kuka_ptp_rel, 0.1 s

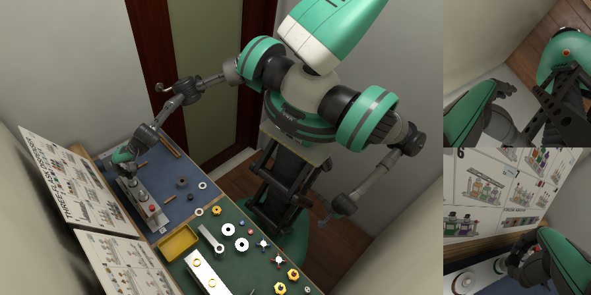R joints 56 42 -48 90 25 -100 78, 571 -309 1048, 0 -1 -100, 62 -78 1, 18, tips 15 30 124, 24 64 125, 7 62 125, -10 43 56, -22 42 51. L joints -57 17 9 136 -149 103 -89, 25 209 834, -37 -74 -56, 25 -66 71, 96, tips 15 12 123, 21 -106 124, 4 -106 125, -13 -107 122, -28 -104 102. Torso joints 367. Base. Camera 725 335 1846, -45 -48 -76, -72 69 0

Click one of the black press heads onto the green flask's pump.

R: PTP_REL {A1 -0.28, A2 -0.04, A3 -0.06, A4 -0.19, A5 -0.15, A6 0.37, A7 0.10}
R: GRIP(3.8)
